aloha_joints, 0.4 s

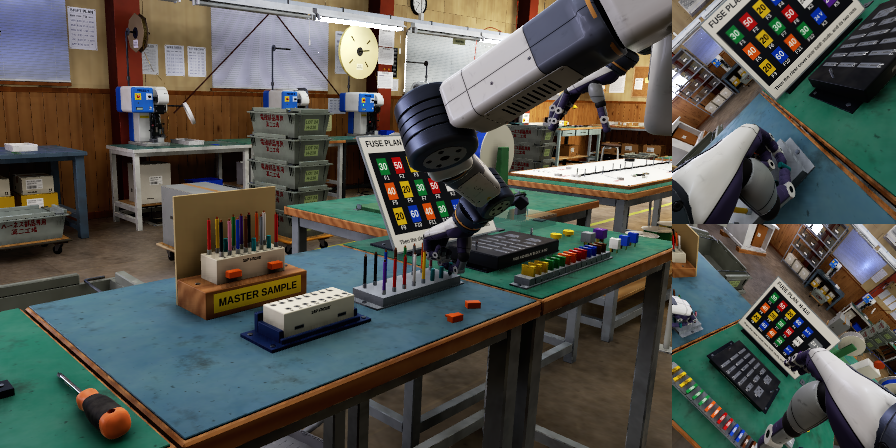R joints 10 139 -50 130 -35 3 154, 356 -471 322, 0 0 -100, 100 0 0, 96, tips 15 -12 123, 21 106 124, 4 106 125, -13 107 122, -28 104 102. L joints 59 2 -107 78 -164 55 -96, 500 -143 26, 8 -4 -100, -90 43 -9, 0, tips 18 -36 105, 19 -55 107, 6 -44 71, -10 -40 63, -21 -40 57. Torso joints 814. Base. Camera -24 963 372, 58 -79 -20, -80 -59 2
[1.037, 0.031, -1.863, 1.358, -2.862, 0.953, -1.683, 0.00, 0.018, -0.036, 0.105, 0.019, -0.055, 0.107, 0.006, -0.044, 0.071, -0.010, -0.040, 0.063, -0.021, -0.040, 0.057, 0.168, 2.418, -0.873, 2.261, -0.608, 0.046, 2.681, 1.00, 0.015, -0.012, 0.123, 0.021, 0.106, 0.124, 0.004, 0.106, 0.125, -0.013, 0.107, 0.122, -0.028, 0.104, 0.102, 0.814, 0.000, 0.000, 0.000]

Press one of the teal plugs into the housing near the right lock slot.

[1.147, 0.088, -1.819, 1.539, -2.760, 1.070, -1.710, 0.00, 0.020, -0.050, 0.097, 0.022, -0.043, 0.100, 0.006, -0.044, 0.067, -0.010, -0.040, 0.059, -0.020, -0.040, 0.054, 0.168, 2.419, -0.873, 2.262, -0.607, 0.045, 2.681, 1.00, 0.015, -0.012, 0.123, 0.021, 0.106, 0.124, 0.004, 0.106, 0.125, -0.013, 0.107, 0.122, -0.028, 0.104, 0.102, 0.814, 0.000, 0.000, 0.000]
